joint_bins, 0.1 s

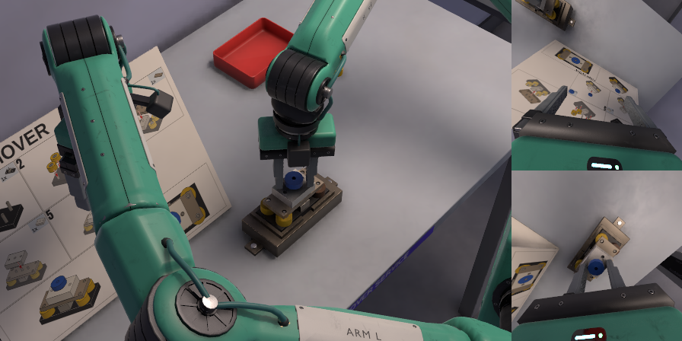R joints 121 20 -114 113 -67 68 144, 473 -26 98, 0 0 -100, -88 -47 0, 37. L joints 117 30 -102 77 -67 97 -134, 661 182 251, 0 0 -100, 0 100 0, 110. Torso joints 540. Camera 172 745 1073, 28 -59 -76, -91 -42 -1

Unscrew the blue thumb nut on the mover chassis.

128 128 128 128 128 128 128 1 128 128 128 128 128 128 128 255 128
